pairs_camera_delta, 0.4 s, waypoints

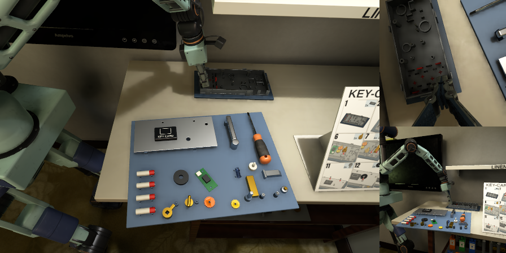R 56 -164 815, 25 55 80, -1 83 -56, 0. Base. Camera 613, 3 -59 -81

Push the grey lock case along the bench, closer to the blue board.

position x=-13 y=+5 z=+5 rotation rx=+0.0 ry=+0.0 rz=-0.1 | base forward=+0 left=+0 turn_left=+0.0
